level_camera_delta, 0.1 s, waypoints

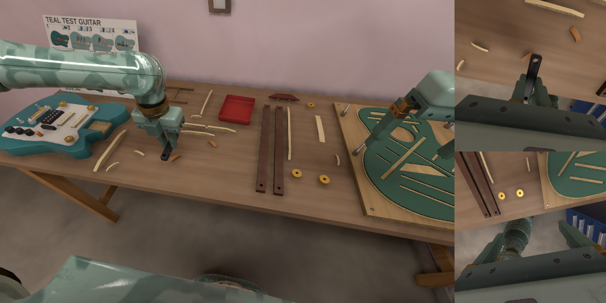R 317 237 197, 0 100 0, 98 0 -17, 110. L -167 391 335, 0 100 0, 99 0 -17, 18. Base. Head 10 52. Camera 1358, 0 79 62, 100 0 0

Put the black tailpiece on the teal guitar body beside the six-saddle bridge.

R499499500 L500501500500501500482 B504527500 E500500
